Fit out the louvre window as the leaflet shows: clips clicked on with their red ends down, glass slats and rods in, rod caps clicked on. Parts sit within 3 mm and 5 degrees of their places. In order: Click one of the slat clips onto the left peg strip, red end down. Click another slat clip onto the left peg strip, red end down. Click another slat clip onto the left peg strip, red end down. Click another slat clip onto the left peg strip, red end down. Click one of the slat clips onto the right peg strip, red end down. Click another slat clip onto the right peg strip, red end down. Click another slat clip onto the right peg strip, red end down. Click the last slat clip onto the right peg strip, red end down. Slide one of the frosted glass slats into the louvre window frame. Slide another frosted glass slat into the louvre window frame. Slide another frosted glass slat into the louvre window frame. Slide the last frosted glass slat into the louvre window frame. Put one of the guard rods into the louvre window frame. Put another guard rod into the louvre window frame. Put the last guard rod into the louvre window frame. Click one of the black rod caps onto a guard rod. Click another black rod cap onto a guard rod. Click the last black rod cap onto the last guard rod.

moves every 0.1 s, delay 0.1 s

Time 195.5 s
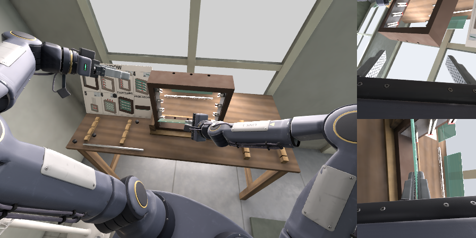C551 R509651362456561566507429570003e584565291 L452582362574554540438532571110e439535268

R500504505
R501506505
R501506506
R501506505
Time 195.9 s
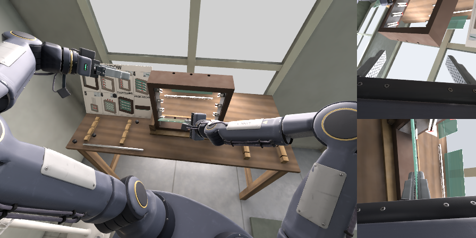C551 R509654365459562567507429570003e581565293 L452582362574554540438532571110e439535267

R501503503
hold
hold
hold
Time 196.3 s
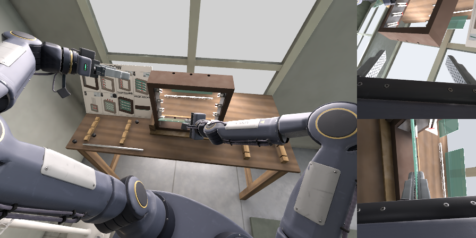C551 R509656367459562567508429570003e581568294 L452582362574554540438532571110e439535267

R501504505
R502511511
R502512512
R502511510
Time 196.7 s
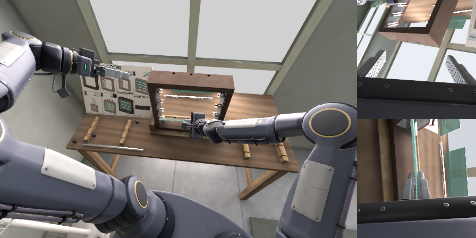C551 R509659371460562567507429570003e580570296 L452582362574554540438532571110e439535267

R501508507
R501506506
hold
hold
